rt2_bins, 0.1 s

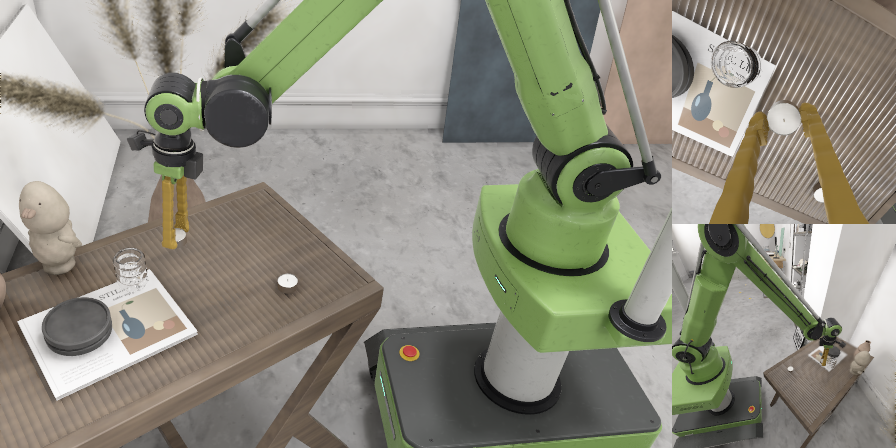R 742 -48 111, 7 0 -100, -35 -94 -2, 36. Camera 616 851 830, -14 -78 -61, -99 13 7

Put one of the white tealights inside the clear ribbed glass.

0 143 133 127 128 128 128 191
